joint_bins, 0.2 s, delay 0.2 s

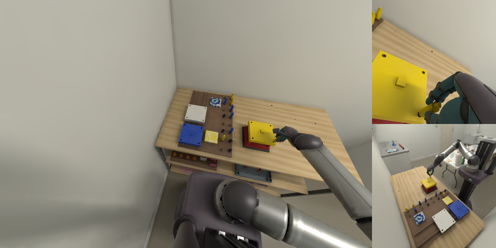R joints 105 76 83 119 69 -44 -133, 439 -286 158, 9 -4 -99, 94 -32 10, 10, tips 15 34 124, 24 57 125, 6 59 126, -10 42 56, -22 41 51. Torso joints 727. Base. Camera 10 166 800, 54 12 -83, 21 -98 0

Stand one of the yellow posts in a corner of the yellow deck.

127 130 125 128 123 129 130 0 128 128 128 128 128 128 128 128 128 128 128 128 128 128 128 128 128 128 128
